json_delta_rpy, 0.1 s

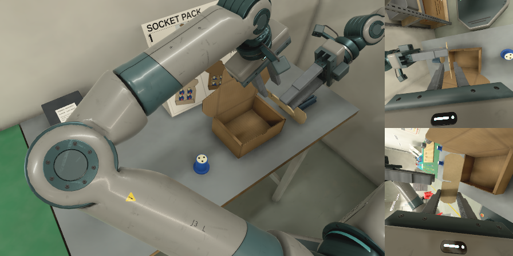R 401 -19 192, -1 87 -50, 1 -50 -87, 51. L 441 21 243, 1 -50 -87, -1 87 -50, 31. Base. Camera 136 455 694, 52 -36 -78, -56 -83 0

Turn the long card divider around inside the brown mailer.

{"right": {"grip": 0.31}}
